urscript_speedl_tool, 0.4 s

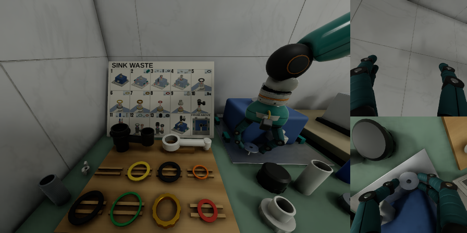R 239 253 276, 0 100 1, -85 -1 53, 38, tips 0 -28 145, 12 26 146, -12 27 146. L -145 -621 118, -77 10 63, 20 97 10, 126, tips 0 75 145, 12 -74 147, -12 -74 147. Base. Head -27 29. Camera 280, 0 48 88, 100 0 0

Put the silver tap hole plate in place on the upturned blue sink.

speedl(in_tool([0.001, 0.000, 0.022, 0.00, 0.00, 0.00]), a=5) # right
rq_move(209) # right
set_thumb([0.000, 0.000, 0.000]) # right
set_index([0.000, 0.000, 0.000]) # right
set_middle([0.000, 0.000, 0.000]) # right
speedl(in_tool([0.000, 0.000, 0.000, 0.00, 0.00, 0.00]), a=5) # left
rq_move(0) # left
set_thumb([0.000, 0.000, 0.000]) # left
set_index([0.000, 0.000, 0.000]) # left
set_middle([0.000, 0.000, 0.000]) # left
set_base([0.000, 0.000, 0.000])
set_head([0.00, 0.00])
